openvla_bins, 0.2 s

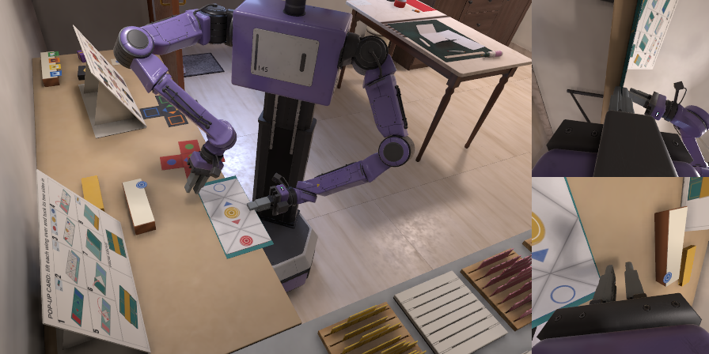R -232 35 1212, -49 76 43, -76 -14 -63, 20. L -47 99 1252, -91 23 -36, 9 -73 -68, 1. Base. Camera 1726, 8 -73 -68

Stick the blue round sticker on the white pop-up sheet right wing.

89 112 129 111 104 152 55 128 128 128 128 128 128 0 128 128 128
